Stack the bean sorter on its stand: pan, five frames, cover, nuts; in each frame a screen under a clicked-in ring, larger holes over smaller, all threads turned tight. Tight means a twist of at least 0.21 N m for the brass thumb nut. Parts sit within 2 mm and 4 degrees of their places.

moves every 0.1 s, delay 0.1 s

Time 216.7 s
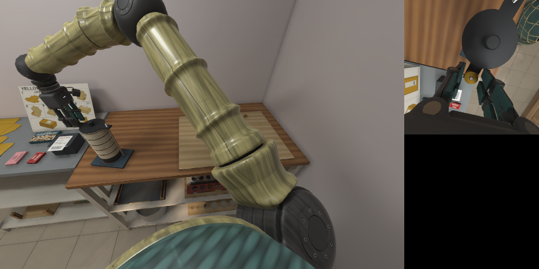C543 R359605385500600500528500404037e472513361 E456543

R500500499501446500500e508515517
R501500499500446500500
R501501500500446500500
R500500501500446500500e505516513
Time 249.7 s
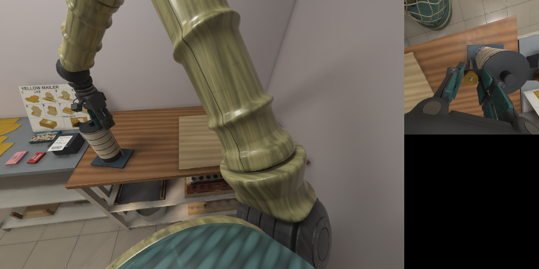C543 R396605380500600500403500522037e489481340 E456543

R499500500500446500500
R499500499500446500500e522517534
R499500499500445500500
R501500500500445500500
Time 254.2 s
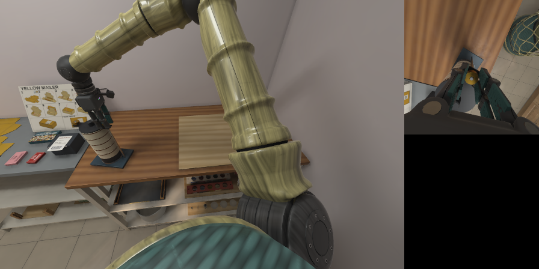C543 R396605380499600500491500400025e505497367 E456543

R499500500500554499500e485479474
R499500500500555500500
R499500500500555500500e483479470
R499500500500555500500
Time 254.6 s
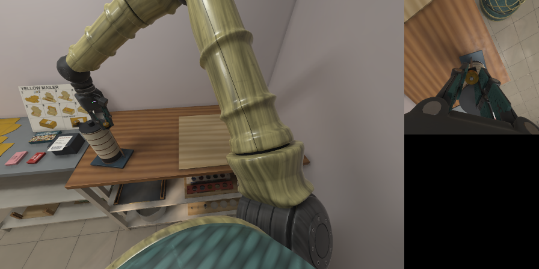C543 R396605380500600499421499439025e498488355 E456543

R499500499500555499500e480482467
R500500499501555499500
R500499499501555499500e477485464
R500499499500555499500
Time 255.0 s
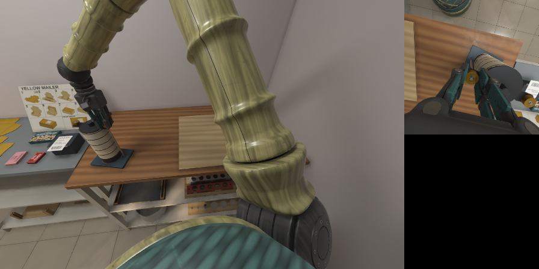C543 R396605380500600500402500519025e489481341 E456543

R500499499500554500500
R500499499500554500500e475492463
R500499499500554499500
R500499499500555499500e473498462
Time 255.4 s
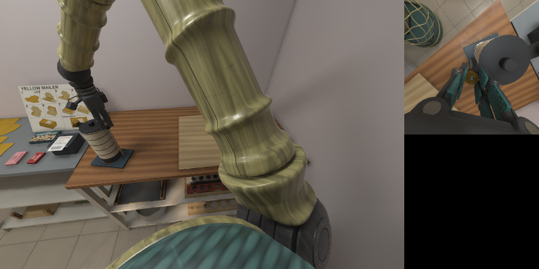C543 R396605380499600499448500585025e478478325 E456543

R500499499500548499500
R500499499501527499500
hold
hold
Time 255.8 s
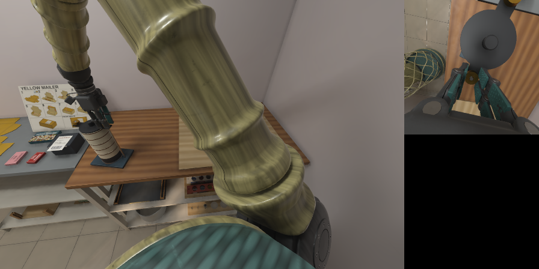C543 R396605380500600500501500600025e471478316 E456543

R501499500500499500512
hold
R500499499500500500500
hold
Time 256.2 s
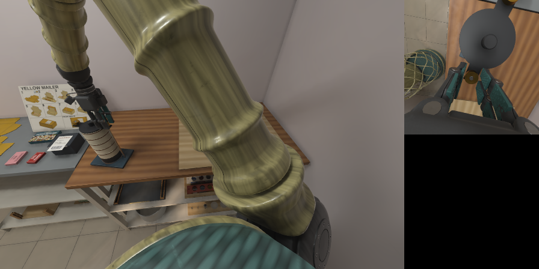C543 R396605381500600500501500600037e471478316 E456543

R500500500500499500500
R500501500500483500500
R500501500500461500500e520499529
R500501501500449500500
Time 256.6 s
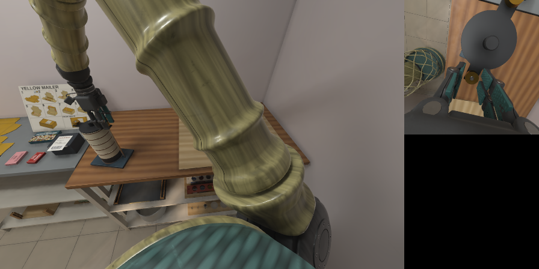C543 R396605380500600500482500598037e476478322 E456543

R501500501500446500500
R500500499500445500500e527506537
R499500499500445500500
R500500500500446500500e524512536
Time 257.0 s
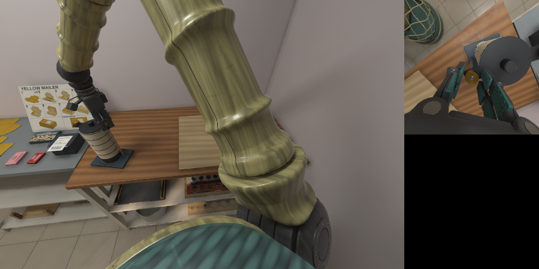C543 R396606380500600500415500553037e487480338 E456543

R499500500500446500500
R499500500500446500500e522515535
R499500499500446500500
R500500500500445500500e520519532
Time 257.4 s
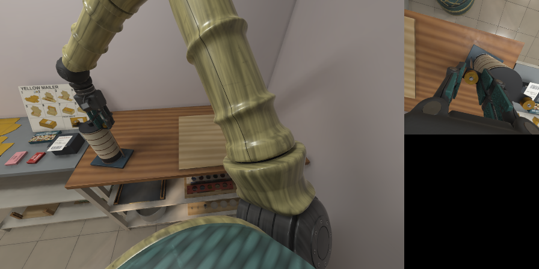C543 R396605380500600500404500473037e496486352 E456543

R500500500500445500500
R500500500500446500500e517521529
R500500499500446500500
R500501499500445500500e514523526
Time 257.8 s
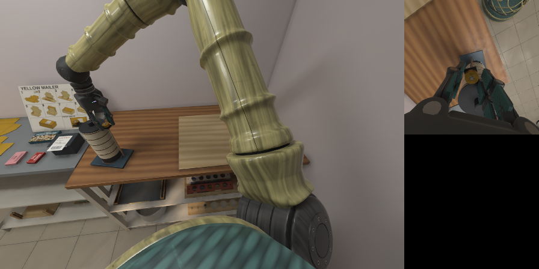C543 R396605380500600500456500410037e504495365 E456543

R500500500500446500500
R500499500501446500500e511522522
R500500499501445500500
R500500499500445500500e509522519
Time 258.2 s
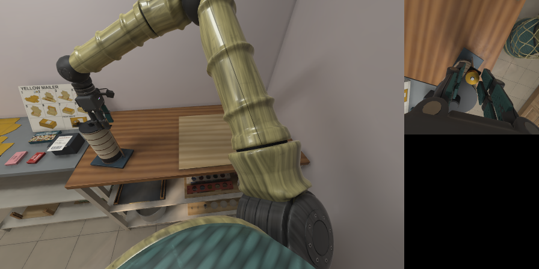C543 R396605380500600500537500407037e509505374 E456543

R500500499500446500500
R500500500500446500500e507521515
R500500500500447499500
R500500499501448499500e505520513
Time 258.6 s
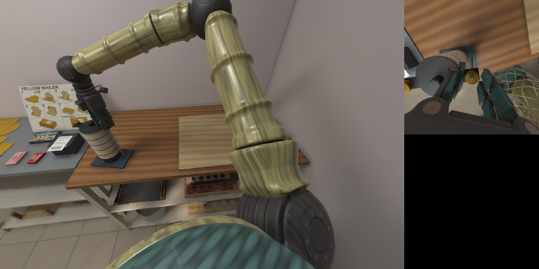C543 R396605380500600500593500464037e512514381 E456543

R500500499501448500500
R501500499500447500500
R500500499500448500500e504518510
R500500500500448500500
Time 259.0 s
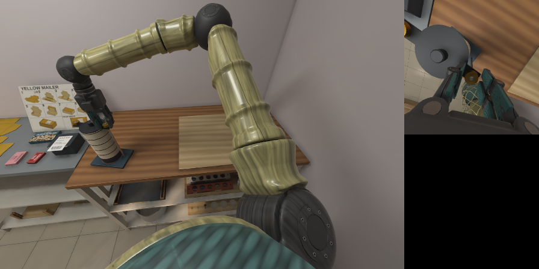C543 R396605380500600500591500542037e514522386 E456543

R500501500500448500500e503517509
R500500499500456500500
R500500499500477500500
hold
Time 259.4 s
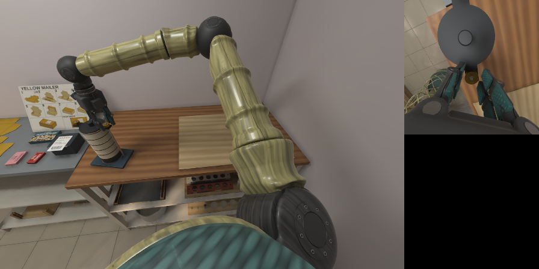C543 R396605380500600500543500590037e515527388 E456543

hold
hold
R500500500500500500463
hold
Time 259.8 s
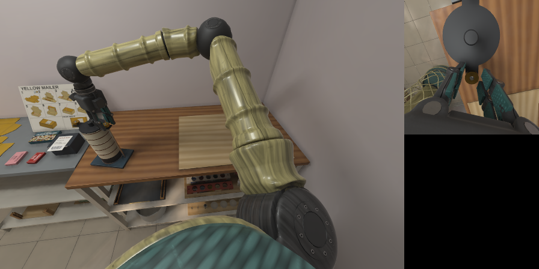C543 R396606380500600500542500591032e515527388 E456543

hold
hold
R500500499500508500500
R500499499500529500500e498493496
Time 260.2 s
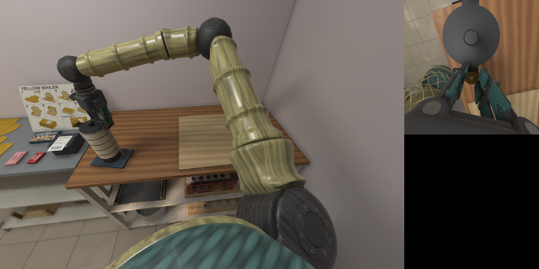C543 R396606380500600500546500589025e515526388 E456543

R500499499500546500500
R500499500500552500500e497485492
R499499500500553500500
R499499500500554500500e496483491
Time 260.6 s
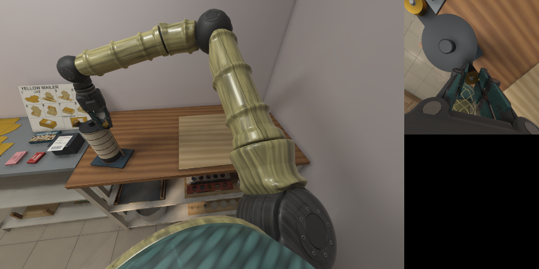C543 R396605380500600500594500534024e513520385 E456543

R499499500500553500500
R499499500500552500500
R499499500500553500500e495482487
R499499500500554500500
